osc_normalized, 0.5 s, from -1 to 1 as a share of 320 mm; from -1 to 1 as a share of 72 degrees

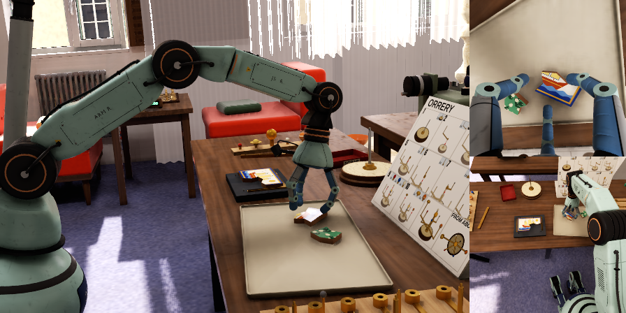R 560 -83 808, -24 -10 -96, 87 41 -26, 68, tips 0 -42 147, 37 21 146, -36 21 146. Base. Camera 81 -1173 1243, 27 93 -25, 95 -29 -6

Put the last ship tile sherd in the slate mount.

[-0.001, -0.003, -0.058, -0.004, 0.006, -0.005, 0.03, 0.000, 0.000, 0.000, 0.000, 0.000, 0.000, 0.000, 0.000, 0.000, 0.000, 0.000, 0.000]
